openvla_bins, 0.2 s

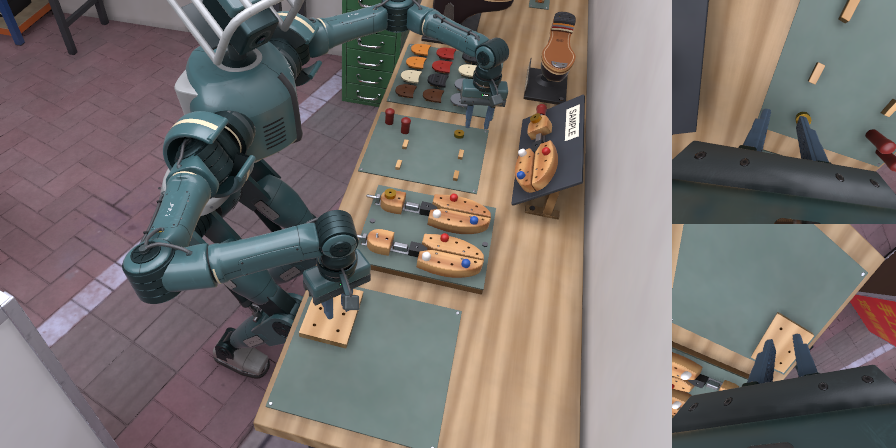R 2 156 1112, 1 67 74, -88 36 -32, 26. L 374 -267 1582, 0 67 74, -99 -9 8, 37. Base. Camera 1058, -1 -67 -74

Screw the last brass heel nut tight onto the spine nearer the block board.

128 128 128 128 128 128 59 132 133 141 127 117 117 86 128 128 128
